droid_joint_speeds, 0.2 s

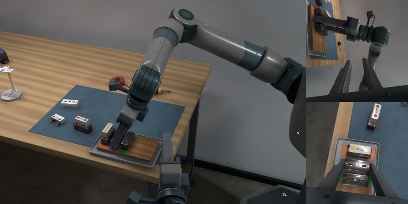R joints -62 147 65 93 90 -83 97, 713 -266 39, 30 -25 -92, -65 -76 -1, 65. L joints 68 19 -43 74 137 -75 29, 638 -49 170, -34 -94 0, 0 0 100, 31. Torso joints 446. Camera 909 549 761, -30 -76 -57, -93 36 0

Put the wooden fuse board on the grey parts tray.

[-0.01, 0.00, -0.02, 0.01, -0.01, 0.02, 0.02, 0.57, 0.00, 0.00, 0.00, 0.00, 0.00, 0.00, 0.00, 0.76, 0.000]
